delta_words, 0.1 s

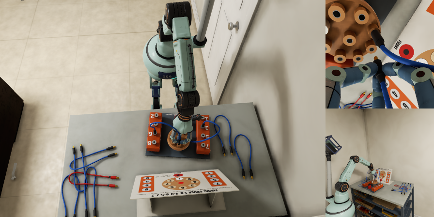R 76 1052 416, -10 93 -34, 0 -34 -94, 7, tips 0 -12 144, 9 7 144, -11 4 144. Base. Camera 1213, 0 87 49, 100 0 0

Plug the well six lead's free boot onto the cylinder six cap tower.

R right 0 tipaway 0 open 33t500532476i462478460m539479459 B500500500
